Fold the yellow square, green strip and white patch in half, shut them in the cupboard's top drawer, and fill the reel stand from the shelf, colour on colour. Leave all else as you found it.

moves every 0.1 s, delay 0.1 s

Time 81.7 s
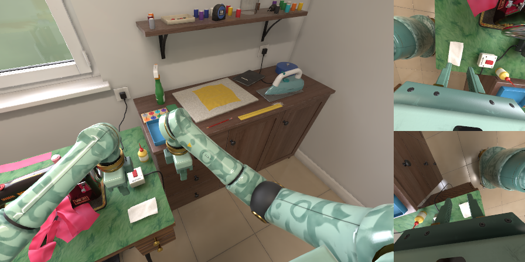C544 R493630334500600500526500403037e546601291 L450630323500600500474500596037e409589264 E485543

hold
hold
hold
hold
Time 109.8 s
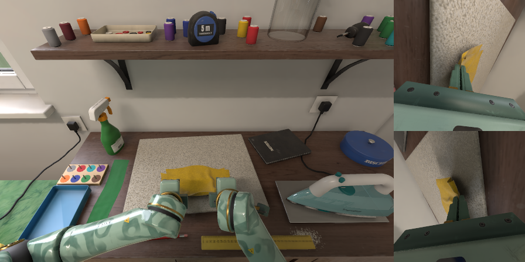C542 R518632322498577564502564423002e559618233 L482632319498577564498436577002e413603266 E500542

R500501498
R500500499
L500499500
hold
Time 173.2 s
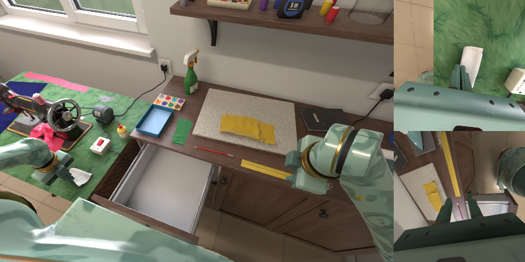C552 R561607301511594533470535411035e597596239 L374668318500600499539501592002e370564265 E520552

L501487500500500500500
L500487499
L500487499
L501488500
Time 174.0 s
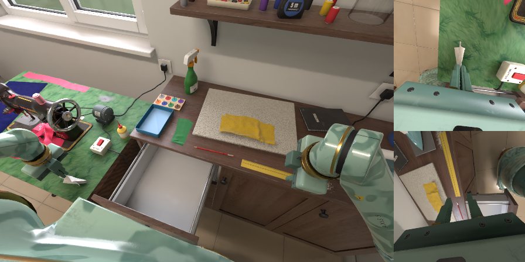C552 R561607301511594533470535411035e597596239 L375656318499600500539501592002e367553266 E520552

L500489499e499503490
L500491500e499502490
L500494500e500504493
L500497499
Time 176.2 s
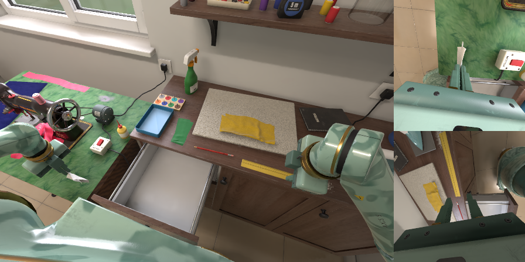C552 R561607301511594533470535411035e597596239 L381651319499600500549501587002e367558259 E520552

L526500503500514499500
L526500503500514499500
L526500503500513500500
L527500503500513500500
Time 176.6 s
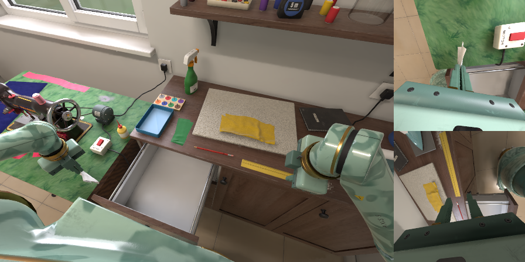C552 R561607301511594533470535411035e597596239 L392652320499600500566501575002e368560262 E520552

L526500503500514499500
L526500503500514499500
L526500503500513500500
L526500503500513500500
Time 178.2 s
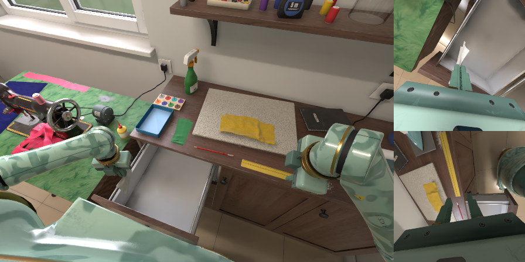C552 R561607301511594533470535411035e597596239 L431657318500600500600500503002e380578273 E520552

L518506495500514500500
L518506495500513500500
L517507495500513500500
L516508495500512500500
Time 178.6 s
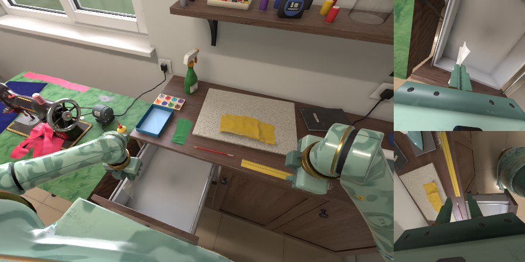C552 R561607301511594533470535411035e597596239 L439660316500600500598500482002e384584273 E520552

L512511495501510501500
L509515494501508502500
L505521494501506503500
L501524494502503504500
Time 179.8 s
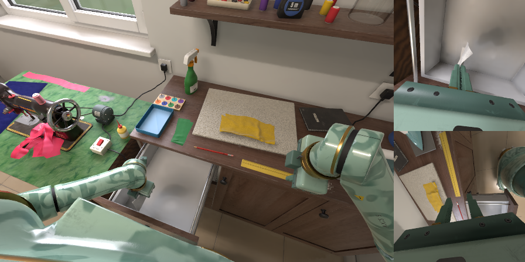C552 R561607301511594533470535411035e597596239 L442685310487599505593514466002e397598269 E520552

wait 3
L499500500
L498502501500500501500
L496504503501500502500
L494505504501500503500
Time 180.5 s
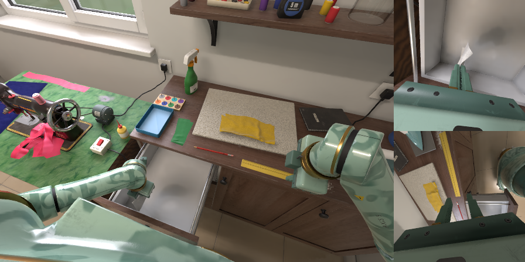C552 R561607301511594533470535411035e597596239 L442685310486599505593514466002e397598269 E520552

L492506504502500504500
L490507505502500505500
L490508505502500505500
L491508505502500504500
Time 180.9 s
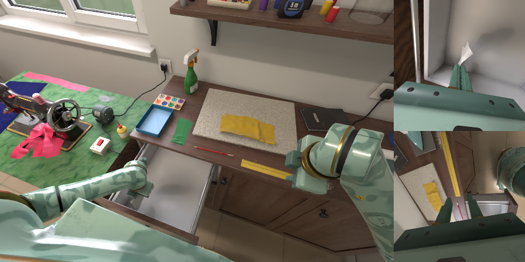C552 R561607301511594533470535411035e597596239 L438688312481598507592520467002e399599269 E520552

L491507505502500504500
L491507505501500505500
L490508505502500505500
L490508505502500505500
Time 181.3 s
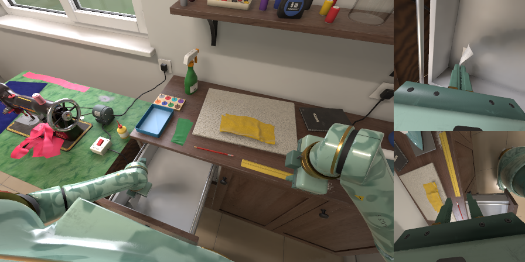C552 R561607301511594533470535411035e597596239 L434692315474596509591527467002e401600270 E520552

L491507505502501504500
L492507505502501504500
L493508504502500504500
L495508502501500504500
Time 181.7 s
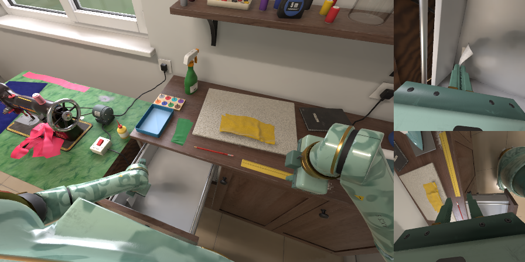C552 R561607301511594533470535411035e597596239 L430695317468594512588534468002e404602271 E520552

L500509500501500504500
L503509499502500504500
L505509498502500504500
L506509498501500503500
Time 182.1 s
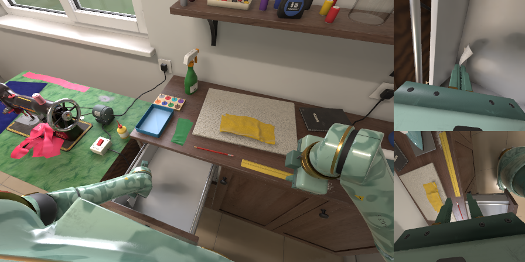C552 R561607301511594533470535411035e597596239 L430700317462592514586540468002e408604272 E520552

L507509497501500503500
L508508497502500503500
L509507497502500503500
L509506496501500503500
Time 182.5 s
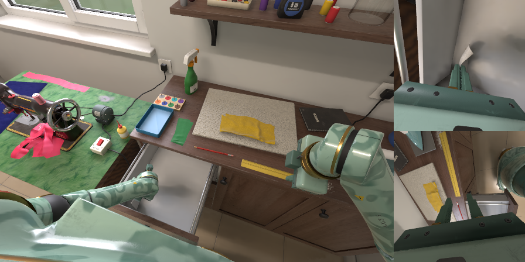C552 R561607301511594533470535411035e597596239 L433704316458589515584545469002e415607272 E520552

L509506496501500504500
L510506497501500504500
L510506497501500503500
L509506496501500503500
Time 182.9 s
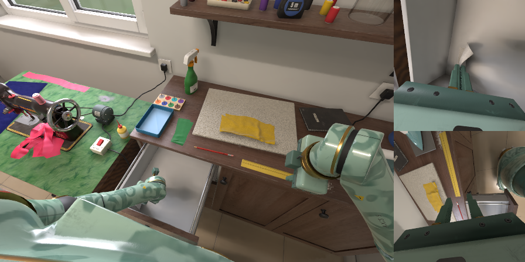C552 R561607301511594533470535411035e597596239 L437707315453587517582550470002e422609272 E520552

L509505496502500503500
L510505496502500503500
L511505496501500503500
L510505496501500503500
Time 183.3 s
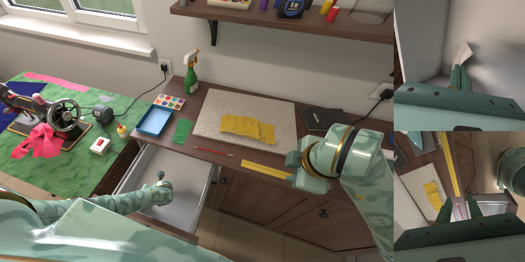C552 R561607301511594533470535411035e597596239 L441709313449584519579554471002e429611272 E520552

L509504497501500503500
L508503497501500503500
L506502498
L503501499
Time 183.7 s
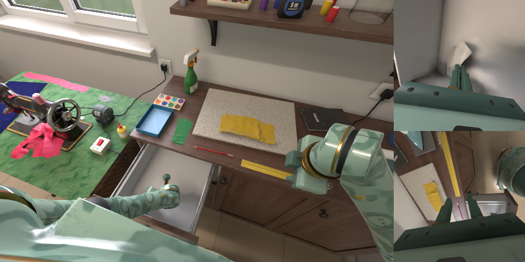C552 R561607301511594533470535411035e597596239 L445711312446582520577558472002e437612272 E520552

hold
hold
hold
L500500500500500501511
hold
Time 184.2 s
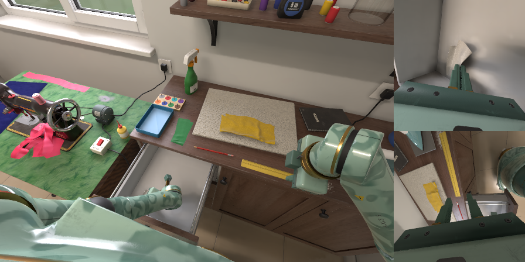C552 R561607301511594533470535411035e597596239 L446712312445581520577558472002e438612272 E520552

hold
L500499499
hold
hold
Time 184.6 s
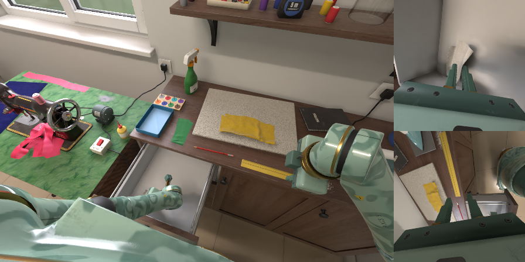C552 R561607301511594533470535411035e597596239 L446712312445581520576559472013e439612272 E520552

hold
L503499499
L505499498
L507498497
L509497497
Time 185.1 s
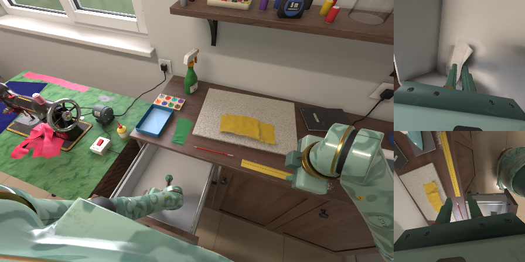C552 R561607301511594533470535411035e597596239 L447711311445581520576559472013e440612272 E520552

L510497496
L510498496
L506498498
hold
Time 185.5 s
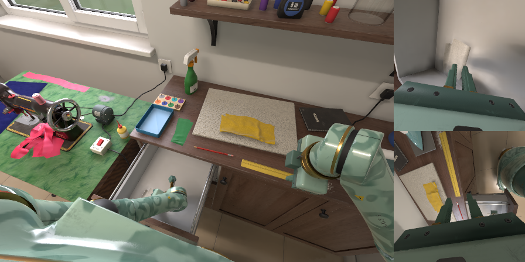C552 R561607301511594533470535411035e597596239 L451710310445581520576559472013e441612271 E520552

hold
hold
L501495500499500497504
L502490500498500495510
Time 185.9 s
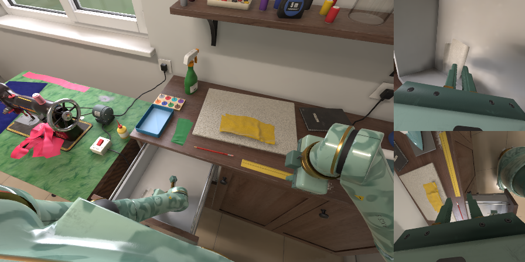C552 R561607301511594533470535411035e597596239 L452710310445581520576558472013e441612271 E520552

L501485501498500493500
L500481502497500491500
L498479502496500490500
L497479503496500489500
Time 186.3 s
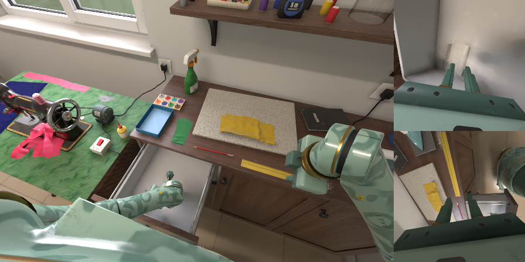C552 R561607301511594533470535411035e597596239 L452702310455588516583548470023e430612269 E520552

L496480503496500489500
L495481503496500489500
L494481503495500488500
L494481504495500488500e474489499
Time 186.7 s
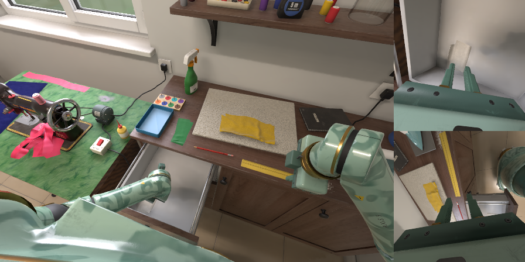C552 R561607301511594533470535411035e597596239 L450694312471595511589531468023e416609267 E520552

L495484504496500490500
L496488502498500493500
L498493501
L499498501499500499500
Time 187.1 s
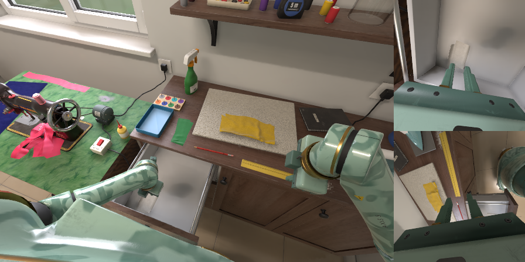C552 R561607301511594533470535411035e597596239 L448688313484598507592518466023e407604267 E520552

L500500500
hold
L500500500
L498504503501500501500
L497509506501500502494
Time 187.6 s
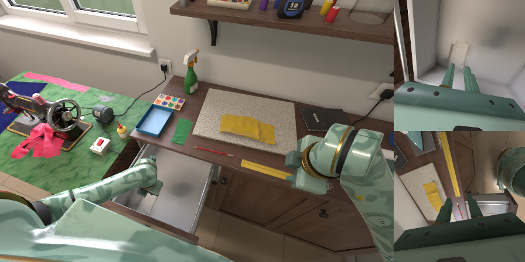C552 R561607301511594533470535411035e597596239 L448688313484599506592517466023e406604267 E520552

L496514510501500502500
L496518512501500502495
L495519513501500503500
L495519513501500503497
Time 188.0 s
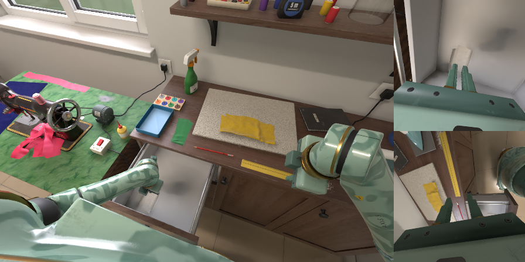C552 R561607301511594533470535411035e597596239 L447694317481598507592520466012e410605270 E520552

L495519513501500503500
L494518513502500503500
L494518513502500503500
L495519512501500503492
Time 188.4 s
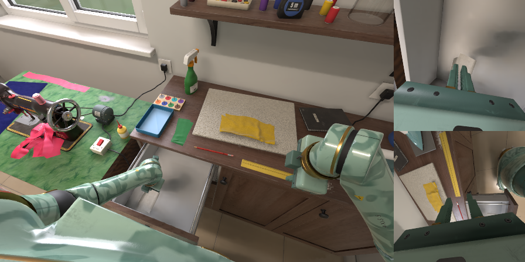C552 R561607301511594533470535411035e597596239 L444702323476597508591525467008e418607275 E520552

L496515511501500502500
L498510508501500502500
L498505504
L499501501
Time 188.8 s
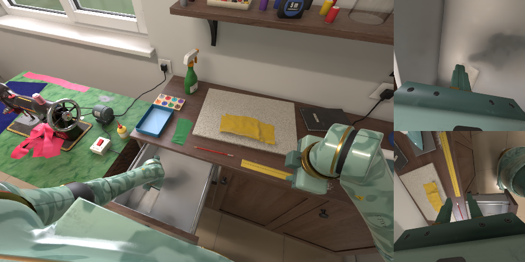C552 R561607301511594533470535411035e597596239 L443709328472596509590529467000e426607280 E520552

hold
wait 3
L500500500
L500501500
L500503500
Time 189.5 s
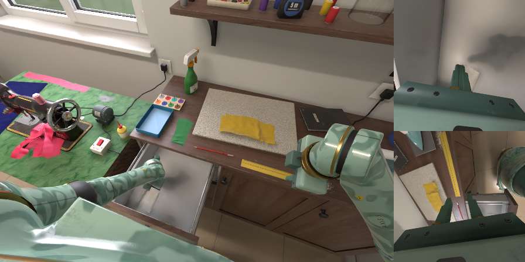C552 R561607301511594533470535411035e597596239 L443710328472596510590530467000e427607280 E520552

L500504500
L501504500
L500504500
L500504500
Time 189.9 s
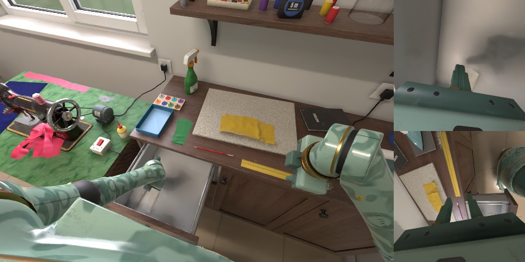C552 R561607301511594533470535411035e597596239 L443712328472596510590529467000e429607281 E520552

L500504500
L500505500
L500505500501500499500
L500504500
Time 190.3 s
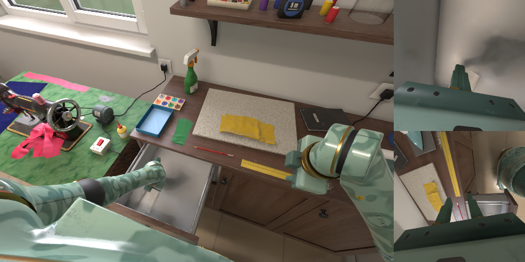C552 R561607301511594533470535411035e597596239 L443714328472596510590529467000e431607282 E520552

L499504500
L500505501
L500505500
L500504499
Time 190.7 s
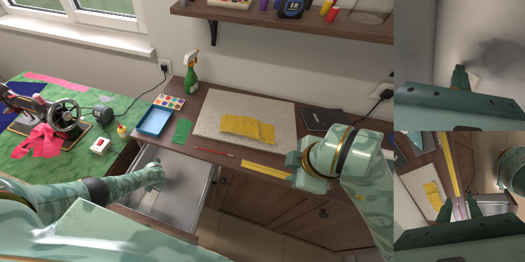C552 R561607301511594533470535411035e597596239 L443716328473596510590529468000e434607283 E520552

L500502500
L500501500
hold
hold
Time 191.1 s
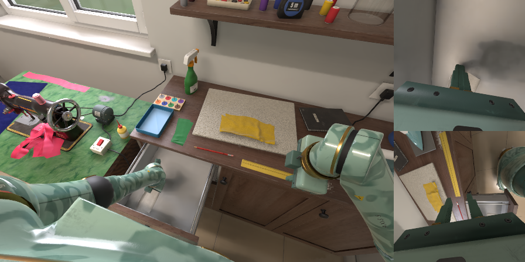C552 R561607301511594533470535411035e597596239 L443717328473596511590529467000e436607284 E520552

hold
L500500500
hold
L499501500
L498501499
L497500499
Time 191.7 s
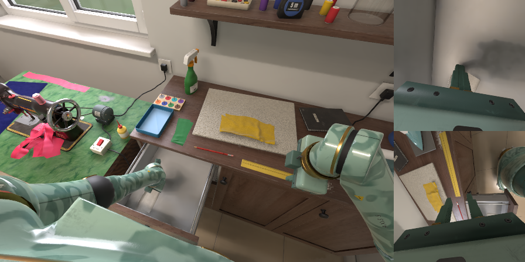C552 R561607301511594533470535411035e597596239 L442718328473596511590529468000e437607284 E520552

L496501499
L496501500
L496501499
L496501499
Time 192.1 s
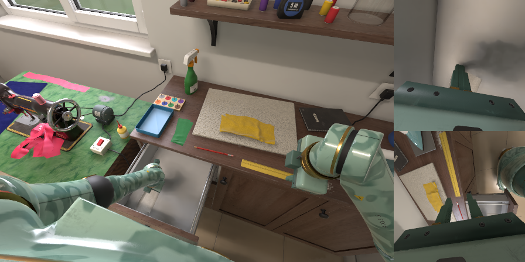C552 R561607301511594533470535411035e597596239 L441718328473596511590529468000e436607284 E520552

L496500499
L495500499
L495501499
L495500500
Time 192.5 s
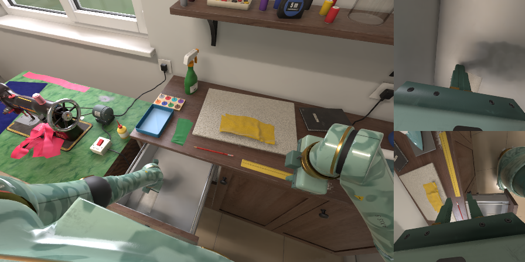C552 R561607301511594533470535411035e597596239 L440718328473596511590529468000e435607284 E520552

L495500500
L496500500
hold
hold
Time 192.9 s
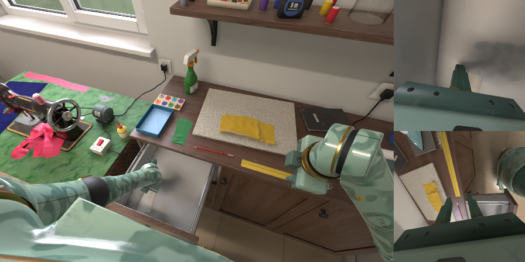C552 R561607301511594533470535411035e597596239 L438718328473596510590529468000e433607283 E520552

hold
L501495499
L501489499500500500510
L502483496499500499506
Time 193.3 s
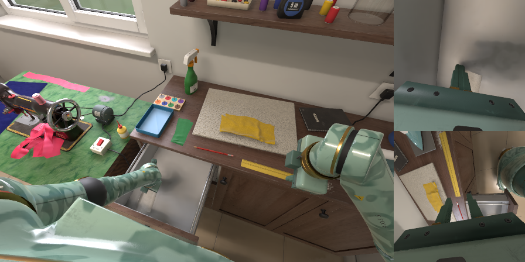C552 R561607301511594533470535411035e597596239 L438716328473596511590529468000e432607283 E520552

L505478493499500498509
L507477489499500498500
L509477487499500498507
L509477487499500497500
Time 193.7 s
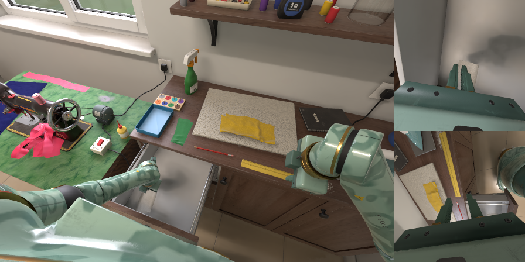C552 R561607301511594533470535411035e597596239 L441707324475596510591526467013e420607277 E520552

L509478487498500497504
L509478487498500497500
L509477487498500497505
L509478486498500497500
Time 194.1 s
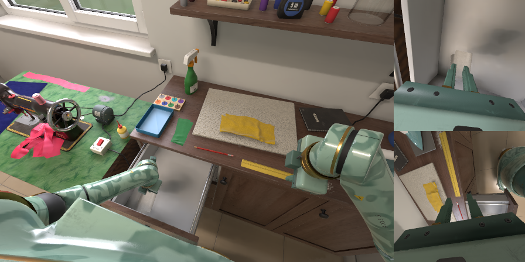C552 R561607301511594533470535411035e597596239 L444697319480598508592522466022e412605272 E520552

L509479487
L508483489499500498500
L506488492499500498500
L503494496
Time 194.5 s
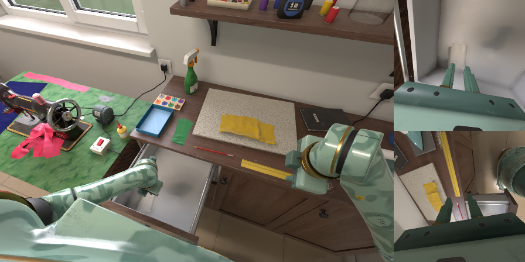C552 R561607301511594533470535411035e597596239 L448688314483598507592518466022e406604269 E520552

L501498499499500500503
hold
hold
hold
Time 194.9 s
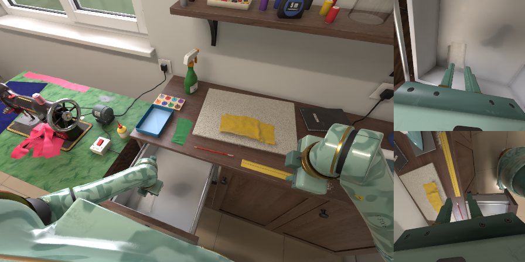C552 R561607301511594533470535411035e597596239 L448687313483598506592517465025e406603269 E520552

hold
L501496500500498499500
L502492501500497498500
L504486502500494498500
L506479502500491497500
